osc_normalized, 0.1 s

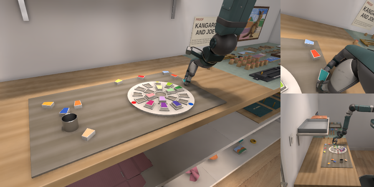R 605 -175 22, 23 21 -95, 74 -67 3, 14, tips 15 26 125, 15 67 126, 6 44 66. Base. Camera 134 352 318, 74 -46 -48, -51 -86 4

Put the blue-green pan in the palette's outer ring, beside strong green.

[-0.004, -0.003, -0.005, 0.124, -0.168, -0.158, 1.00, 0.000, 0.000, 0.000, 0.000, 0.000, 0.000, 0.000, 0.000, 0.000, 0.000, 0.000, 0.000]
